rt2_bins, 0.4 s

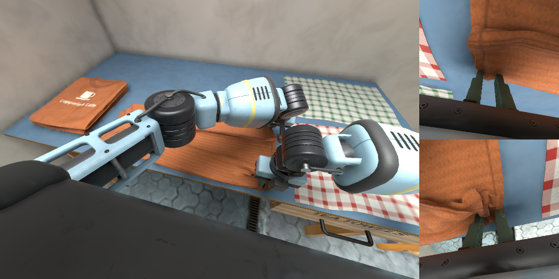R 380 -119 817, 0 0 -100, -1 -100 0, 22. L 629 -119 819, 42 -1 -91, 1 100 0, 21. Base. Head 14 54. Camera 199 18 1254, 56 14 -81, 25 -97 0

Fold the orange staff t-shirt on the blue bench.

0 128 132 127 128 128 128 227 128 131 128 128 128 129 221 128 128 128 128 128
